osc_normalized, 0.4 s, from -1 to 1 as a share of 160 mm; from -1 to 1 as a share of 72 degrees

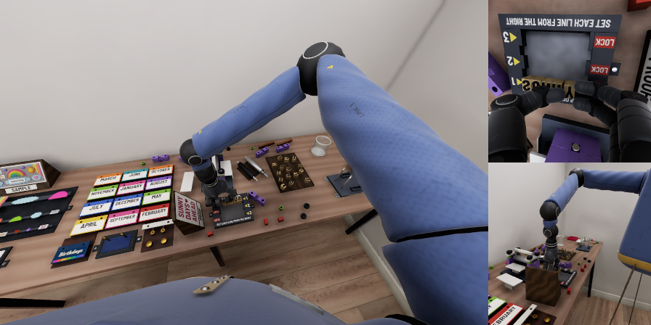R 502 184 36, 7 -16 -98, -39 91 -18, 11, tips 0 -18 158, 15 16 160, -15 16 160. Base. Camera 135 13 762, 66 12 -74, 18 -98 0

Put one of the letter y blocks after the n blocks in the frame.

[0.000, 0.000, 0.000, 0.000, 0.000, 0.000, 0.69, 0.000, -0.059, 0.010, 0.000, 0.050, 0.001, 0.000, 0.058, 0.008, 0.000, 0.000, 0.000]
